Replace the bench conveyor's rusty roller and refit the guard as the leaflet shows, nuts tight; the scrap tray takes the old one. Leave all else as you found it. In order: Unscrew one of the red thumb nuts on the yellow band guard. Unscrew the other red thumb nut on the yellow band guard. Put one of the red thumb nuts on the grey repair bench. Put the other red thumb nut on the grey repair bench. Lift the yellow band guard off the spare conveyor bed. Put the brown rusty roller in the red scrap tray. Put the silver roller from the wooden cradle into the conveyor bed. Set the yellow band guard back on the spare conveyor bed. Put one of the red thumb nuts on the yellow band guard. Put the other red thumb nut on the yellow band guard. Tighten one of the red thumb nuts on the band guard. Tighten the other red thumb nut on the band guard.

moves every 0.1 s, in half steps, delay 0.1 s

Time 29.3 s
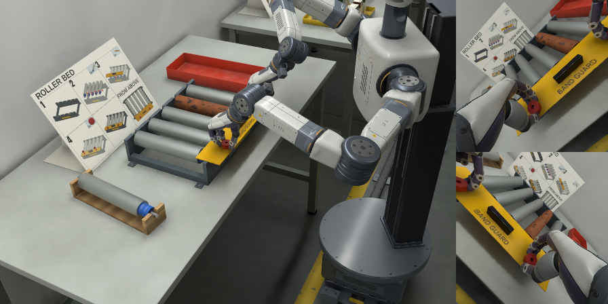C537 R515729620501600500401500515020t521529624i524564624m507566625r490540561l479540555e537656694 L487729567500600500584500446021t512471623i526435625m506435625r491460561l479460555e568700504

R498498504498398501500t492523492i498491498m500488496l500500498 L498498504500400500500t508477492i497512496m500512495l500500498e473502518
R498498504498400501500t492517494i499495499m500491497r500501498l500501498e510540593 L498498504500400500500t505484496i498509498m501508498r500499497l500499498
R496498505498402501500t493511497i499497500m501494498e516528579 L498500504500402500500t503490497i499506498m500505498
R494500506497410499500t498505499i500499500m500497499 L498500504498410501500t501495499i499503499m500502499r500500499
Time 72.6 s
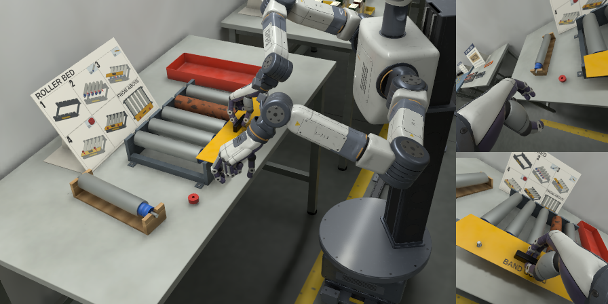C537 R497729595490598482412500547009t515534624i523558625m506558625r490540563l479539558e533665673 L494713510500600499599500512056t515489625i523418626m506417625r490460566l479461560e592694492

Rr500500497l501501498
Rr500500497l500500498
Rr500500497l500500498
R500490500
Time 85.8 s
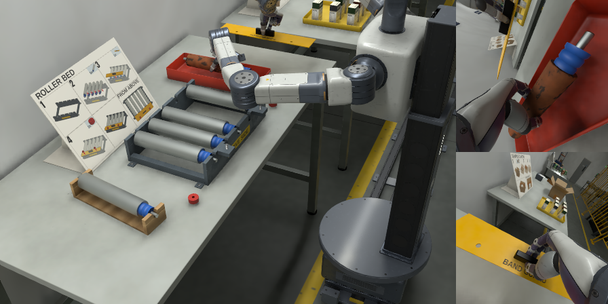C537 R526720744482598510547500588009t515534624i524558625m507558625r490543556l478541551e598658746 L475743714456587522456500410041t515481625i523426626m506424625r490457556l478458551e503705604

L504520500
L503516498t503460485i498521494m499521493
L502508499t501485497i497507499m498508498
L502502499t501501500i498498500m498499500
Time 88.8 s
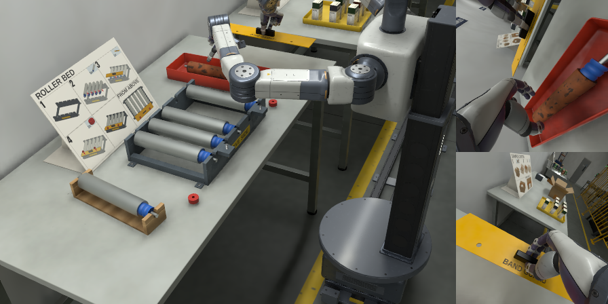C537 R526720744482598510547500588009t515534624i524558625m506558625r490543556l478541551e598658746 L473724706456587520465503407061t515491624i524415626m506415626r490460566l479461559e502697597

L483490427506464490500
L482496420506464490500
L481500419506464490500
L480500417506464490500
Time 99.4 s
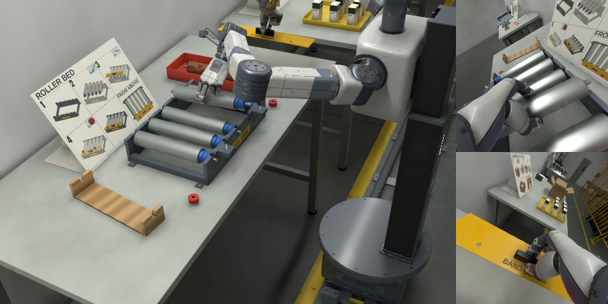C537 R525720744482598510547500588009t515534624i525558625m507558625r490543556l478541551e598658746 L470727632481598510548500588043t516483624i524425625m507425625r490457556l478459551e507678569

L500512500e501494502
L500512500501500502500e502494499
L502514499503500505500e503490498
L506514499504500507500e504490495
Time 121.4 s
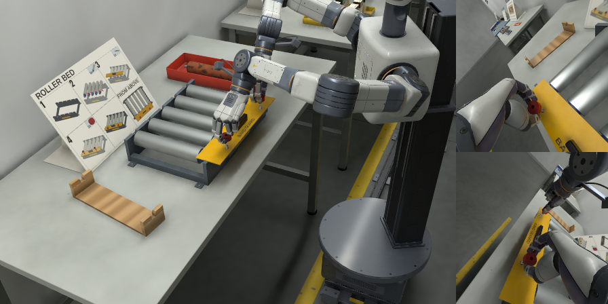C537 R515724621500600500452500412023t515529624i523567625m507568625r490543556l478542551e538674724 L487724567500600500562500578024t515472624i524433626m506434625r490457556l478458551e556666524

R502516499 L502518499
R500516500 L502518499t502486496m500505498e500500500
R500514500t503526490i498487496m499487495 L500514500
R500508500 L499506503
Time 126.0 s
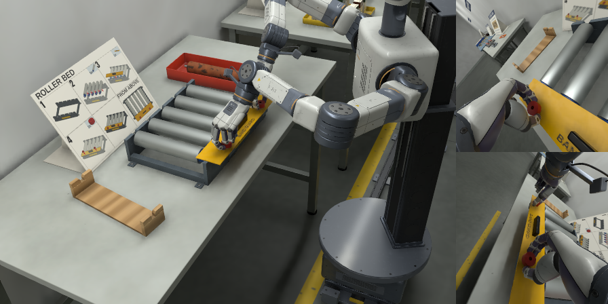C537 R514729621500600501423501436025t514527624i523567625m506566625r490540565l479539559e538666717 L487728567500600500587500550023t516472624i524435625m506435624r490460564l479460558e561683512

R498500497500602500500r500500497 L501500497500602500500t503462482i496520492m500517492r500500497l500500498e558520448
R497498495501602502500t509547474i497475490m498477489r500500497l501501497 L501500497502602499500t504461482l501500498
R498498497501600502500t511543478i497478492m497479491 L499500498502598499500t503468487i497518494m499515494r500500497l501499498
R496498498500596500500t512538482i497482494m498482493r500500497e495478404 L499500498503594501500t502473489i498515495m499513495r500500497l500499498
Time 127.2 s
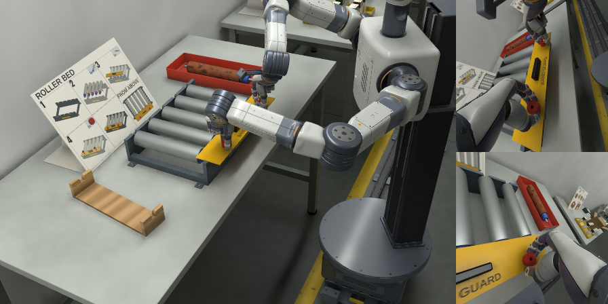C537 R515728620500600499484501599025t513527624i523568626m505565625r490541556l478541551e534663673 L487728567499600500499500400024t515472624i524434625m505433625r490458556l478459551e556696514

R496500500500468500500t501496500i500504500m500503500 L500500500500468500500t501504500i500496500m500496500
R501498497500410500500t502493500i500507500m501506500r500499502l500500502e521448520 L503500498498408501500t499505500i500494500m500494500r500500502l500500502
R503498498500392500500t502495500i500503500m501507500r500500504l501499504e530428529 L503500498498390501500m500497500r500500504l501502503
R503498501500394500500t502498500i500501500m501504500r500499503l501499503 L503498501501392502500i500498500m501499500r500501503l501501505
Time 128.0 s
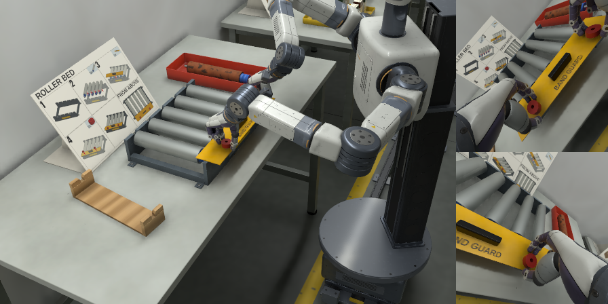C537 R514729620500600500416500555037t515520624i524572625m506573625r491540564l479538557e537654685 L486729567501600499573499431037t515479624i524427625m506428625r491460562l479461558e569693504

R500500500500406500500l500500502 L500500500501406502500i499501500r499500502
R498502501499406498500 L499500503500406500500e474494519
R498500501499404498500 L497500502500402500500r500500502
R499502503499400498500e510542593 L498500501500398500500r500500502
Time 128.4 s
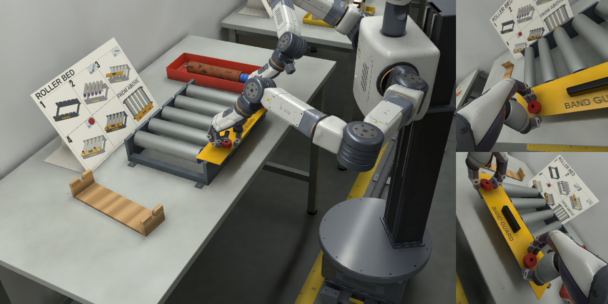C537 R514728620500600501401501488036t515521624i524572625m506573625r490540566l478539559e537657704 L487728567500600500600500493036t515479624i524428625m506428625r490460564l479461559e568690504

R499500503498402501500t500505500i500496500m500496500e516532579 L500500500500400500500t500496500i500505500m500505500
R498500501497412499500 L501500502499410498500
R497500499497422499500t500505500i500496500m500495500 L501500502498420497500t500496500i500505500m500505500
R497500499497472499500t500504500i500495500m500495500e502510515 L500502500499470498500t500499500i500501500m500501500
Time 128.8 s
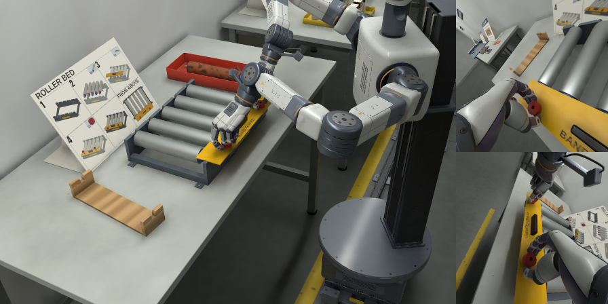C537 R514728620500600501438501422029t515525624i524569625m506569625r490540566l478539559e539667722 L487728567499600501575500566029t515476624i523432626m506432625r490460566l479461560e554687517

R498502501499536498500t500504499i500498500m500499500e499486487 L500502500499536498500t502481495i499509497m499508497r500500499l500500499
R502500496502576499500t502524492i498489497m500491496r500501498l501501499e486492464 L502502496499574498500t504463484i498518493m499517492r500500497l500500497
R501500497502594499500t505541481i497479492m499482491r500500497l501501497 L502502496499592498500t506452474i497525490m499524488l501500497
R497500499500602500500t507544478i497476491m499479490 L501502497500600500500t504454475r500500497e560518444
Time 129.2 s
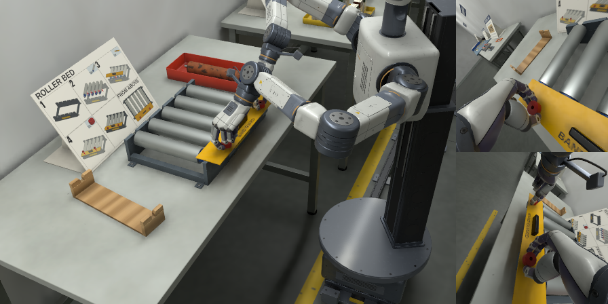C537 R515729621500600501424501435025t514527624i524567625m506566625r490540566l479539559e539666719 L487728567500600500586500551024t518473624i524434625m506434625r490460565l478461558e558688513

R496500498501604502500i496476491r500500497l501500497 L501500497500604500500t503454474i496526489m499524488r500500497l501499498
R496500498501604502500t507541480i496478492m500482492r500500497 L501500497500604500500t503457478i496523491m498523490l501499498
R496500500500598500500t507537483i496481493m501484493l500500498 L499502498502598499500t501464483i497520493m498519492r500500497l500500498
R496500500502594499500t506532487i498484495m501488495r500500497l500500498 L499500498503594501500t500469487i499517494m498516493l500500498
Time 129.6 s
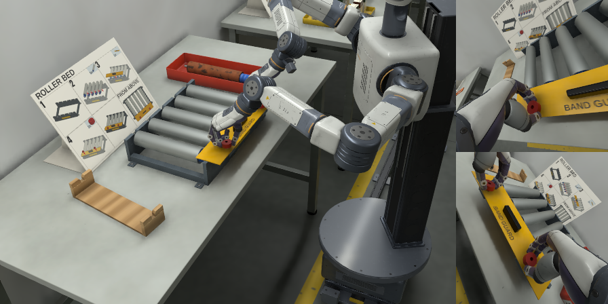C537 R515729620500600499400500503022t513528624i523566625m504564624r490540562l479539555e536659701 L487728567500600499598499479023t518471624i522434625m507434625r490460561l479460555e569692504

R496500500502594499500t506525491i498488496m501491497l500500498e503482410 L499502498502594499500t498475491i499514496m497514495r500499497l500500498e495514503
R496500500502596499500t505520494i499491498m500494498r500501497l500501498 L499502498502596499500t498480493i499511497m499511496l500499498
R496500500503598501500t505517495i499492498m500495498l500501498 L499502498502596499500t497482494i499510497m500510496r500499498l500499498
R496500500502604499500t505515496i498493498m500496498r500501498 L499502498502604499500t498483495i499511497m500511496r500499498
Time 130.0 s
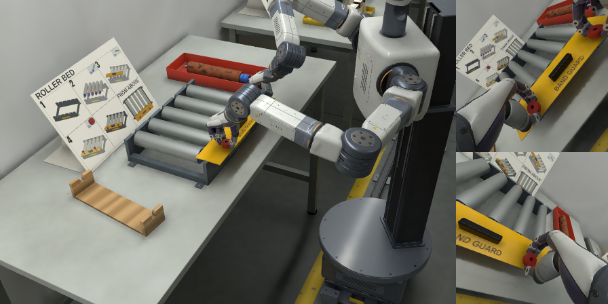C537 R515729620500600499425501566023t514527624i524566625m506565625r490540559l479540553e536656683 L487728567500600499562499421023t516472624i524434625m506433625r490459558l479460553e567695505

R496500498500610500500t503511498i499495499m500497499e481548451 L499502498502610499500t499488497i499508498m500508497r500499499
R496500500502612499500t501503500i500499500m500499500r500500501l500500501 L497502499502612499500t501496499i500502499m500503499r500500501l500500501
R497500502501600497500t500499500i500501500m500501500 L498500501499602498500t502501500i499498500m500499500
R497500499502564499500t501497500i500504500m500503500 L500500500499564498500t501503500i500496500m500497500e458488555
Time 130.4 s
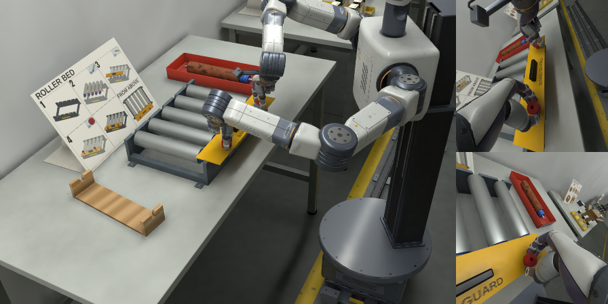C537 R514729620499600499494501600025t512526624i524566625m505566625r490541557l478540552e533664672 L487729567499600500489500401025t515473624i524434625m506432625r490458557l478459552e554698516

Rt502495500i500506500m500505500 L500500500502524499500t500506500i500495500m500495500
R502500499499504498500t502495500m501506500r500499503l501498502 Lt498506500i500494500m500494500r500500503l500500502
Rt502497500m501504500r500498503l501498503 Lt499504500i500497500m500498500r500500504l501502505
R500500500500490500500t501500500r500498503l501499505 L499500503499490498500t499501500i500500501r500501503
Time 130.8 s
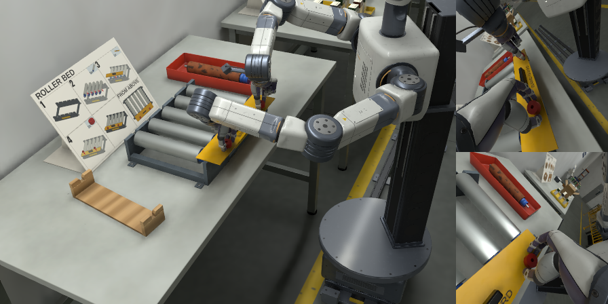C537 R514729620500600500522500598035t514521625i524571625m506571625r490541559l478540553e532666670 L487728567500600501462500408035t516478624i524428625m506427625r490459559l478459553e549696523

R500502500500450500500r500500502l500501504 L499502503497450499500i500501500r500500502l501501504
R502500499500410500500r500500502l500500503e511468519 L502500499498410501500m500501500r500500502l500500502
R503498498500392500500r500500502l500500502e528436525 L504498495501392502500r499500503l500500502
R502496499500392500500r500500502e526438538 L503496498503392501500e572490433
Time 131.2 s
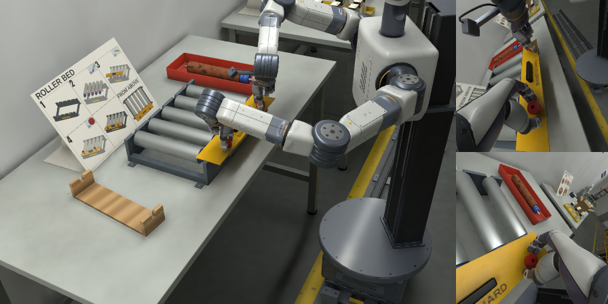C537 R514729620500600500477500597037t515521625i524572626m506573625r490539563l479539558e535659674 L486729567500600499505499400037t515479624i524428625m506427625r490459563l479461558e559698511

R501498502500398500500 L501498502503396501500r500500502
R499500503500402500500r500501501 L498500504501400502500
R498502501500406500500r500501501e496506576 L499500503501404502500r500500501
R500500500500408500500r500501501 L500498500501406502500
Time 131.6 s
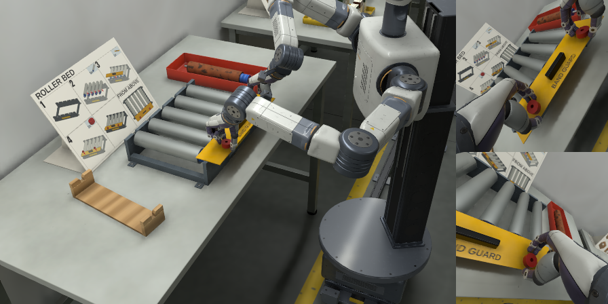C537 R514729620500600500416500555037t515521625i524572626m506573625r490540565l479539559e536655687 L487729567501600499572499431036t515479624i524428625m506428625r490459565l479461560e570694503

R501500502500408500500 L500498500500406500500
R501500502500404500500 L499500503500404500500e480496514
R498500501499400498500 L499500503500400500500
R498500501499400498500 L498500501500396500500
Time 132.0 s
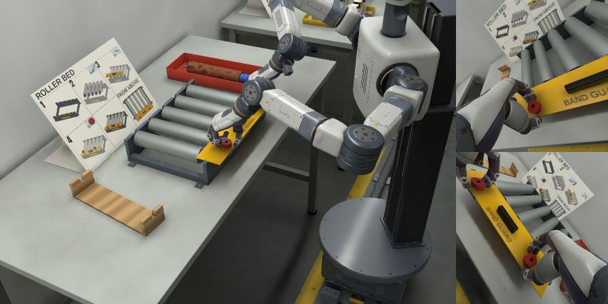C537 R514729620500600501401500487037t515521625i524572626m506573625r490540566l479539559e537660707 L487729567500600500600500494036t515479624i524428625m506428625r490459566l479461560e566692506

R498502501499402498500t500506500i500494500m500496500e516536583 L498500501500398500500t500496500i500504500m500505500e441480550
R500500500497406499500e517526566 L498500501497404499500
R498500501497416499500i499494500m500496501 L500500500497414499500i500504500m500505500
R498500501497450499500t500500499i499496500m500496501 L500500500499448498500t500497500i500504500m500504500e469476539
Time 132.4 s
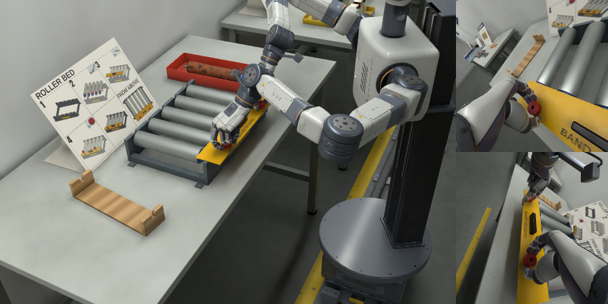C537 R515729620500600501434501425029t515525625i524568626m506569625r490540566l479539559e539667721 L487728567499600500579500562030t515476624i524431625m506432625r490460566l479461560e555688517

R497502499499514498500t500501499i500498499m500498500 L500502500499512498500t500502500i500504500
R499500498500562500500t501519495i499490497m500493497r500500499l500500499e489496476 L503500498499560498500t501486496i499506498m500507497r500500499l500500499
R501500497500586500500t504536486i497481493m499485492r500500497l501500498e481496455 L505500497501586497500t502473491i498511496m499513494r500500497l501500497
R501500497499598498500t508550473i496474489m499478488l501500497 L502500499501598497500t503465486i498516494m499516492
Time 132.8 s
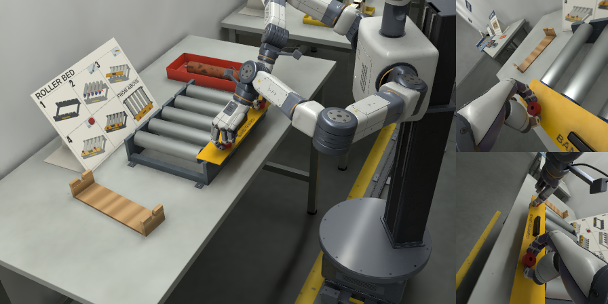C537 R514729620500600501423500436024t513527624i524566625m506566625r490540565l479539559e537667717 L487729567500600500587500550025t516474623i524433625m506434625r490460565l479461559e560687511

R499498498500604500500t510548474m499480490r500500497 L500500500500604500500t503462484i497520493m499518492r500500497
R498498497501604502500t510545476i496475490r500500497l501500497 L500500500501602502500t504459480i497523492m500520491r500500497l501500497
R498498497501602502500t511540481i496479492m498483493r500500497 L500500500503600501500t505455476i496525490m500522489
R497498499502598499500t511535486i497482494m499487495r500500497l500500498e494478402 L500500500502596499500t504458478i497524490m499521489r500500497
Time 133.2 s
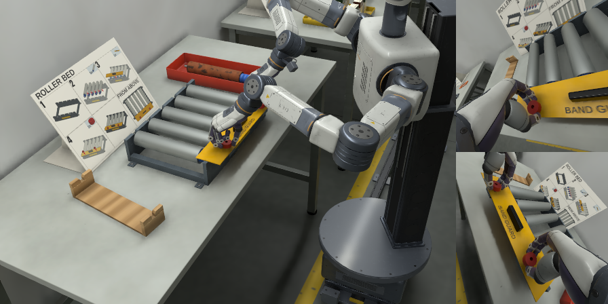C537 R515729620501600500400501495021t510529623i524565625m507565624r490540562l479539556e535662704 L487729567500600499599499487023t516472623i523433625m506435625r490460562l479461556e568691504

R496498500502594499500t511528490i499485495m500490496r500500497l500500498e504476407 L501500502502594499500t503463483i498522492m497519491r500499497l500500498
R497498499501596502500t511522494i498489497m500494498l500500498 L501500502502594499500t502468487i499517495m497516493l500500498
R496498498501596502500t510516496i498492498m500497499r500501498l500501498e503496422 L500500500501594502500t501473490i498516495m501514495r500499498l500499498
R495500499502602499500t509512497i498494498m500498499e507494424 L498500501500600500500t501476491i497515495m501513495r500499498
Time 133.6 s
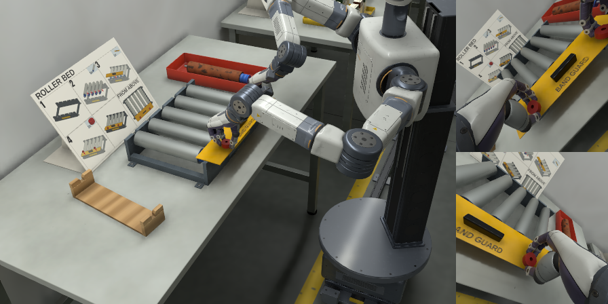C537 R515729621500600499421501561023t512527624i524565625m506565624r491540558l479539553e535658685 L487729567500600500567499426022t516471623i525433625m504435625r490459558l479461553e568696504

R495498499500608500500t507511498i499494499m500499500e492526442 L500500500500606500500t500479493i498512496m501511496l500499499
R495498499500610500500t503505499i500497499e476560463 L500502500500610500500t500490498i499506499m500505498r499500500
R496500500500608500500t499500500i501500500m500499500r500499501l500499501 L500500500500608500500t501500500i501500500m500500499r500501501l500501501
R496500500502548499500t500498500i500502500m500502500 L500500500499546498500t501502500i500497500m499498500l500501501
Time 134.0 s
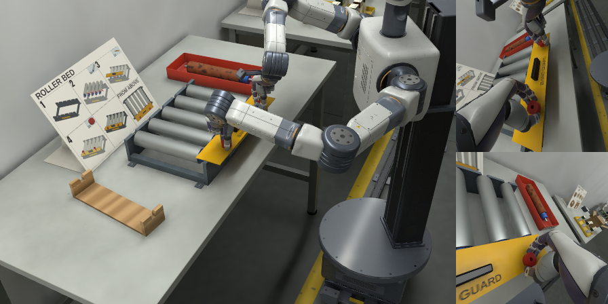C537 R515729620500600499485501599025t513526624i524566626m506566625r491541557l479540552e533664673 L487729567499600500497500400024t515472624i524433625m505434625r490458557l479460552e556698515

R497500499502462499500t501496500i500505500m500504500 L500502500499458498500t501503500i500495500m500496500e526500469
R502498496500406500500t502495500i500505500m500506500r500500502l500500502e521446520 L503500498498406501500t499505500i500493500m500493500r500500502l500500502
R503498498500392500500t502496500i500504500r500500503e535422528 L503498498498392501500t499505500i500496500m501496500r500502503l501500503
R502498503500394500500t502499500m500502500r500499503l500501504 L503498501501392502500t499503500i499500500m502498500r500500505l501501503
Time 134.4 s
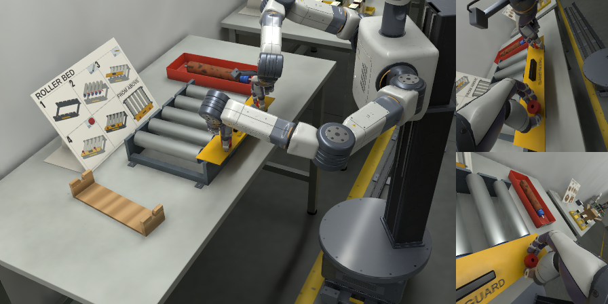C537 R514729620500600500475500597034t513522624i524570625m506570625r491540559l479539553e534662673 L486729567500600499507499400032t516476624i524428625m504430625r490459558l478461553e558697513

R500500504499400498500l500500503 L499498503501398502500r500500504l501501503
R498500501499404498500t501501500r499501504l500500503 L499502503501402502500r500500503l500500502e544478468
R500500500500408500500r499501504e498506577 L498500501501406502500r500500502l500500502
R502500499500408500500t500501500l500500502 L500500500501406502500r500500502
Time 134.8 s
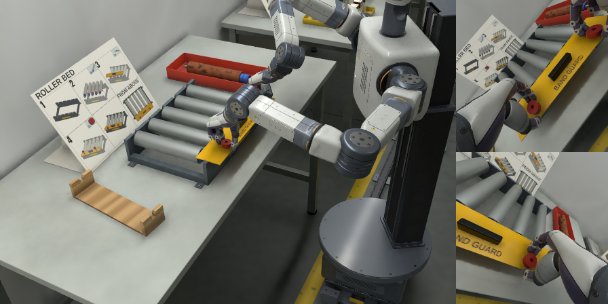C537 R514729620501600500411501546037t515521624i524572625m506572625r490539563l478539558e537655690 L487729567501600499579499439036t515479624i523428625m506428625r490460564l479461557e570693503

R500500500500408500500 L501500502500406500500l500500502
R498500501500404500500l501500501 L499498503500402500500r500500502e471494521
R499502503500400500500 L498500501500398500500
R499500503497398499500t500503500i500497500m501498500r500500501e513540594 L498500501500396500500t500499500i500502500m500502500
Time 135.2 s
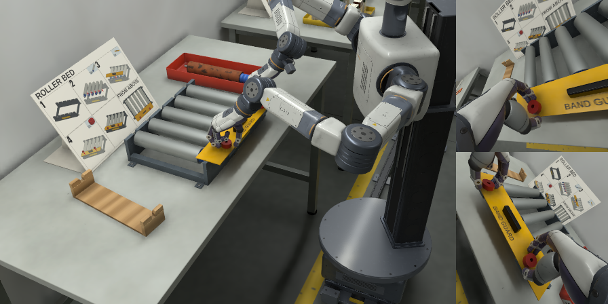C537 R514729620500600501403501476036t515521624i524572625m506572625r490540565l479539559e537661710 L487729567500600500600500506036t515479624i523428625m506428625r490460566l479461559e565692507

R498500501497404499500t500505500i500495500m501495500e516528576 L499500503498404501500t500496500i500504500m500504500
R498500501497412499500t500505500i500495500 L500500500497412499500m500504500
R497500499499428498500t500505500i500495500m500495500 L500500500499426498500t500496500i500504500m500504500e455472554
R497500499499486498500t500501500i500499500m499500500 L500500500499484498500t500497500i500504500m500504500e494468513
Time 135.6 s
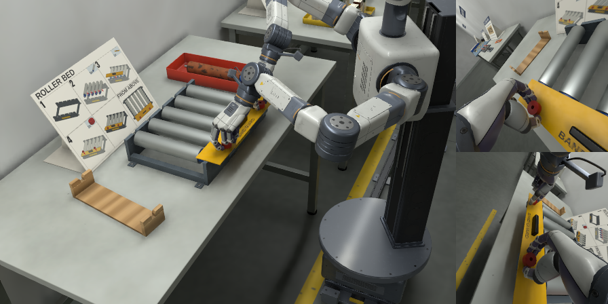C537 R514729620499600501440500420028t515525625i524568626m507568625r490540566l479539559e539668722 L487729567499600501574500568029t515476624i523432625m506432625r490460566l479461559e554688518

R500502500499548498500t501520494i498490497m499492497r500501498l500500499e496488481 L500500500499546498500t500500501
R501500497500580500500t503537484i497482493m499484492r500500497l500500497e486494464 L504500495499578498500t502482496i499508498m500508497r500499498l500499499
R498500497500594500500t504533486m500485494 L503502498499592498500t504464485i498517494m499516492r500500497l501499498
R497500499500602500500t506536484i497481493m500484493r500500497 L501502502500602500500t505453475i497524490m499521489l501499497
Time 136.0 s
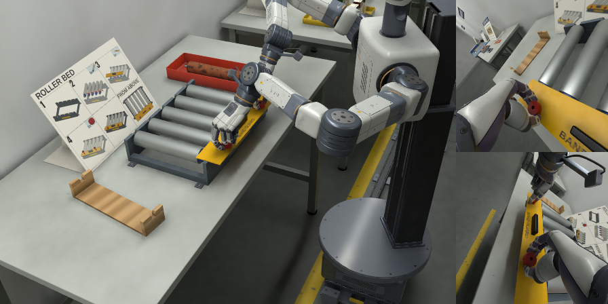C537 R515729620500600501422501437023t513528624i524567625m506566624r490540565l479539558e538666718 L487729567500600500588500548026t516475624i524433626m506434625r490460566l479461559e559686512

R497498499501604502500t507539481i497480493m499483493r500500497l501501498 L500500500502606499500t504458479i497523491m499519491r500500497
R496498498501602502500t507537483i497481493m499484493l501501498 L500500500502602499500t504461481m499520491r500500497l500500498
R496500500500598500500t506533486i498483494m500486494r500500497l501501498 L498500501503596501500t503464483i496521492m499519492r500500497l500500498
R496498500502596499500t506530488i498486495m500489495l500500498e499476403 L498500501503594501500t502470487i497518494m500516494r500500497l500500498
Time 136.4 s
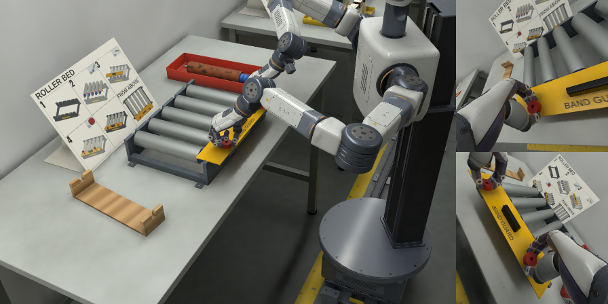C537 R515729620500600499401500515022t513528624i524566625m505565624r490540561l479540555e535660696 L487729567501600499594499467022t516471624i524434625m504435624r491460562l479460556e570693503

R496498500502596499500t506526490i498488496m500491496r500501497l500500498 L500500500500592500500t502475491i498515496m501513496r500500497l500499498
R496500500503596501500t506523492i497490497m500492497l500500498e502494420 L500500500500594500500t501480493i499513496m501510496l500499498
R496500500502600499500t506521494i498491498m500493498r500501498l500501498 L500500500500598500500t500485495i499510497m501508497r499499498l500499498
R497498499500606500500m500494498r500501498e501510435 L500502500500604500500t500488497i499509498m501507498l500499498
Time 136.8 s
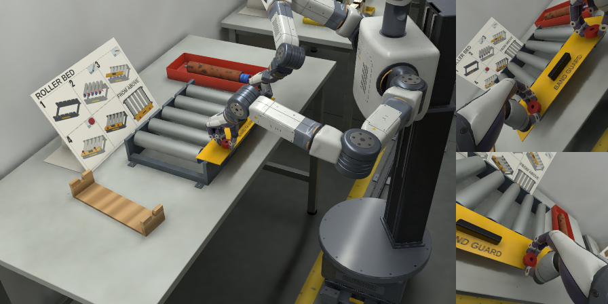C537 R515729620500600499428501569023t513527624i524565625m506565624r490541558l479540553e535658682 L487729567500600500559500419023t515472624i524433626m505434625r491460559l479459553e567696505

R497498499500610500500t504513497i499494499m500496499r500501499e483546454 L500502500500610500500t500492499i499505499m500505499r500500499l500500499
R496500500502612499500t501502499i500499499m500499499r500500501l500499501 L500500500499612498500t501498500i500501500m500501500r501501501l500500501
R497500502501578497500t500498499i500501499m500501499 L500502500499578498500t501501500i500498500m499499500
R498500501500494500500t501496500i500504500m500503500 L502502499500494500500t501503500i500496500m500497500
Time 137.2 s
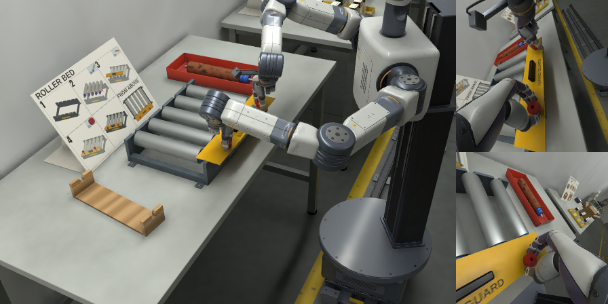C537 R514729620500600500506500600026t512525624i524566625m506566625r490541557l478541552e533666671 L486729567500600501477501403026t515474625i524433626m505434626r491460558l478459552e551698520

R501498497500422500500t502494500i500507500m500505500r500499502l501500501e514464517 L503500498498422501500t500506500i500493500m500493500r500500501l500501501e554500438
R503498498500394500500t503496501i500504501m501506501l501499502e528434525 L503498498498392501500i500495500m501495500r499500503l500500502
R503498501500394500500t502498500i500502500m500504500l501499505 L503498501500390500500t500503500i500499500r499500503l501502505
R499500503500398500500t501501500m500501500r500501504e511468556 L499498503501396502500
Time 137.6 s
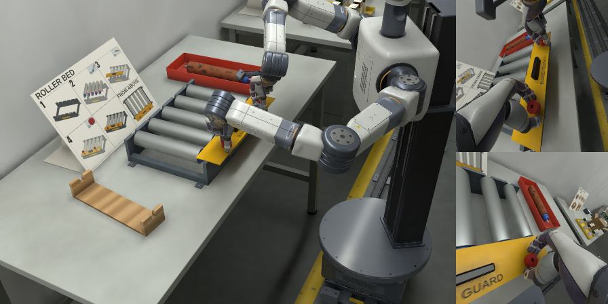C537 R514729620500600500454500589037t514520624i524572625m506572625r490540560l479540554e536657677 L487729567500600499529499404037t515479624i524427626m506428626r490460560l478459554e563697508

R498500501500404500500r500500504 L498500504501402502500t500499500r500500502
R500500500502406499500i500501500r500500504l500500502 L500500500501404502500r500500502l500500502
R502498499500408500500l500500502 L502500499501406502500r500500502
R501500502500408500500r500500502 L501498502501408502500r500500502
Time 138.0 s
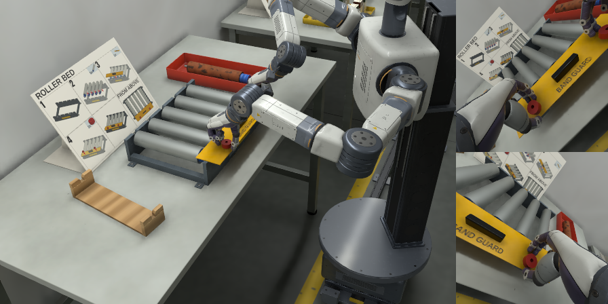C537 R514729620500600500407500536036t515521624i524572625m506572625r491540564l479539558e537655692 L487729567500600500585499448036t515479624i524428626m506428626r490460563l479461559e570693503

R499500503500404500500 L499500503500404500500r500500502e474494519
R498502501499402498500e508530597 L498500504500400500500
R500502500499400498500 L498500501500398500500r500499501
R499500503499402498500t500504500i500496500m500496500e514534584 L500500500500400500500t500495500i500506500m500506500
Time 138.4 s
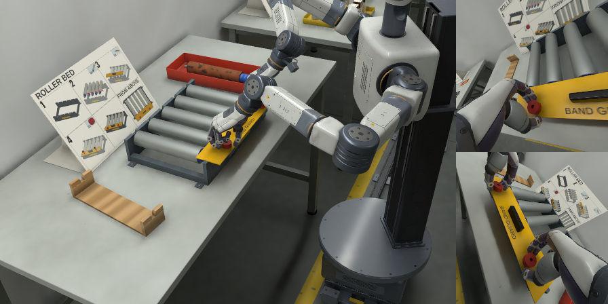C537 R514729620500600501406501465036t515521624i524572625m506572625r491540565l479539559e538661712 L487729567500600501598500518036t515479624i524428626m506428626r490461565l479461559e563691508

R499500503497410499500 L500500500499408498500
R497500499497418499500t500504500i500496500 L501500502499416498500t500495500i500506500m500506500e444484563
R497500499497440499500t500503500i500496500m500496500e500532528 L501500502497438499500t500499500i500502500m500501500
R497500499497472499500t500503500i500496500 L500500500496472498500t502479494i498511497m500510496r500500499l500500499
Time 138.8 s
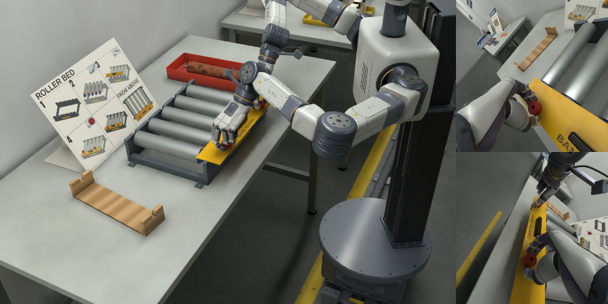C537 R514729620500600501447500415029t515525624i524568625m506568625r491540565l479539559e539668722 L487729567499600501568500574027t515475625i524433626m506433626r490460566l479461559e553688519

Rt500499500i499500500m500501500 L502502499499492498500t505462484i497519493m499518491r500500497l500500497
Rt502520494i498491497m500493497r499500499l500500499 Lt506458480i497522491m499520490l501500497
Rt504539483i497481493m500484492r499500497l500500497 Lt505462483i497520493m500517492r500500497
Rt507549474i497475490m499478489 Lt504464485m500517493r500500497l501499498
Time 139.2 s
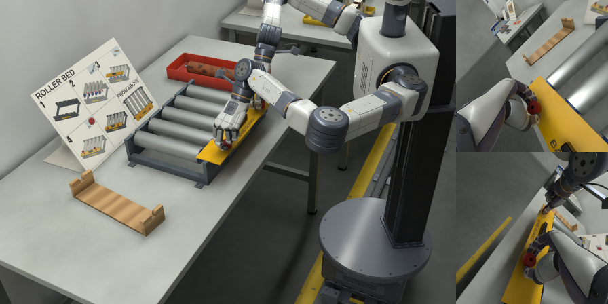C537 R514729620500600500452500412026t515526624i524567625m506566624r490540565l479539559e539669723 L487729567499600500562501578022t515472624i524435625m505435624r490460563l479461557e552688520

R499500498502522499500t507547474r500500497 L499500498501522497500t503469488i497517494m500515494l500500498e513494486
R499500498502554499500t507547474i496474490m499478490r500500497l501501498 L499500498501554497500t502474491i498514495m500512495r500500497l500500498
R499500498500576500500t506543477i496476491m501480491l501501498e499466462 L501500497500576500500t502481494i499511497m501508497r500500497l500500498
R499500498500590500500t505539482i496479493m501483493r500501497l501501498 L501500497500590500500t501487496i499508498m501506498l500499498
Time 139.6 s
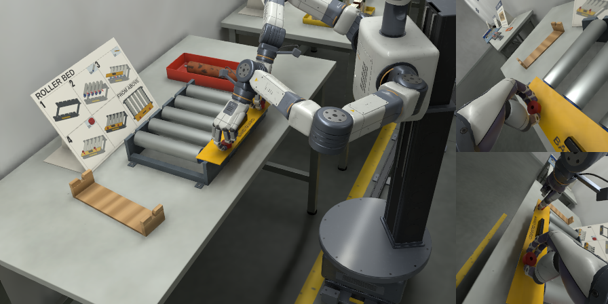C537 R515729621500600500432501427022t515528624i524566625m504564624r490540561l479540556e540664719 L487729567500600500580500560023t515473624i524435625m506435625r490460560l479460554e558688514

R499500498500600500500t504534485i497483494m500486494r500501497l500500498 L500500500500600500500t500490497i498507498m500505498r500499498l500499498e559514445
R498500497503602501500t504527490i497487496m498489496l500500498 L500502500503602501500t499490498m500505499r500499498
R496500498503602501500t503520494i498490497m500493497r500501497l500500498 L502500499503600501500t500486497i498508498m500506498l500499499
R497500499501600502500t503516496i499492498m500495498l500501498 L502500499502600499500t501478493i498513496m500511496r499499499
